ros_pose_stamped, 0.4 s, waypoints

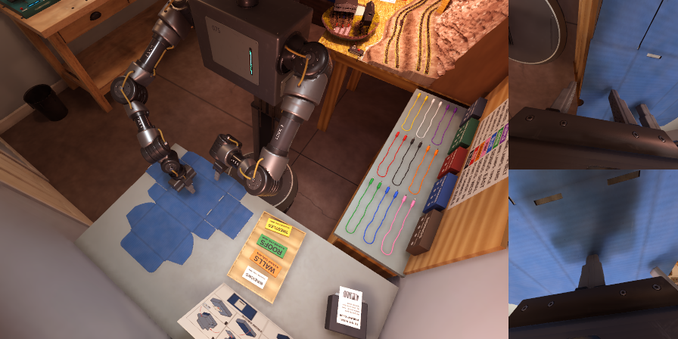R 479 -11 17, -1 27 -96, -100 -4 0, 0. L 331 39 17, 27 -16 -95, 96 3 27, 60. Base. Camera 663 536 1088, -36 -32 -88, -63 78 -3
right_pose: {position: {x: 0.4787, y: -0.0105, z: 0.0169}, orientation: {x: -0.713, y: 0.688, z: 0.097, w: 0.096}}
right_gripper: {position: 0.0000}
left_pose: {position: {x: 0.3312, y: 0.0385, z: 0.0174}, orientation: {x: 0.694, y: 0.702, z: 0.037, w: 0.154}}
left_gripper: {position: 0.0604}
base: {forward: 0.0000, left: 0.0000, turn_left: 0.000}

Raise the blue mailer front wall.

right_pose: {position: {x: 0.4791, y: -0.0095, z: 0.0068}, orientation: {x: -0.713, y: 0.688, z: 0.098, w: 0.097}}
left_pose: {position: {x: 0.3457, y: 0.0404, z: 0.0154}, orientation: {x: 0.692, y: 0.701, z: 0.044, w: 0.169}}
base: {forward: 0.0001, left: 0.0000, turn_left: 0.000}
